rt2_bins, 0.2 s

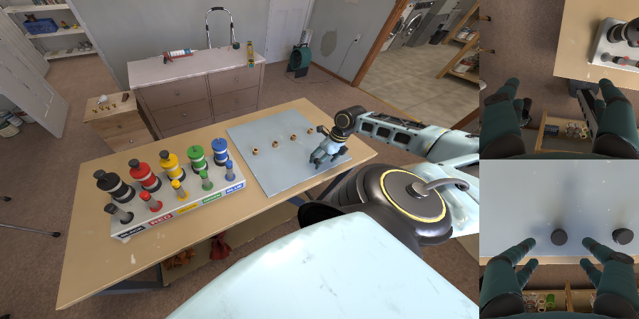R 248 -575 53, 0 -1 -100, -17 -99 1, 67, tips 18 -42 131, 19 42 131, -19 42 131, -19 -42 131. L 442 360 323, 0 0 -100, 0 -100 0, 112, tips 19 66 131, 19 -66 131, -19 -66 131, -19 66 131. Base. Head -35 52. Camera 113 -44 592, 50 -36 -79, -58 -81 0

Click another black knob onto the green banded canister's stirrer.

0 128 128 125 128 128 128 109 128 130 128 128 126 128 128 126 128 128 130 128 128 128 128 128 128 128 0 128 128 128 128 128 128 128 128 128 128 128 128 128 128 128 128 128
